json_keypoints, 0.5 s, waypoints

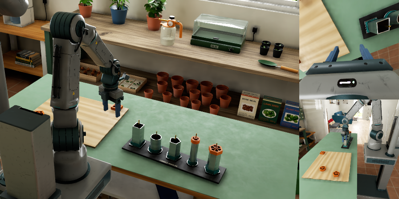R 417 9 160, 5 -3 -100, -31 -95 1, 67. Base. Camera -868 -679 1047, 81 32 -49, 40 -91 6
{"arm": {"points": [410.8, 11.8, 280.0, 430.6, 49.8, 159.8, 403.8, -32.7, 160.6]}, "base": [0.0, 0.0, 0.000]}

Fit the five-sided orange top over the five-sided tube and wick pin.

{"arm": {"points": [415.0, 206.4, 250.2, 433.0, 245.4, 130.0, 403.1, 163.9, 130.4]}, "base": [0.1, 0.1, -0.001]}
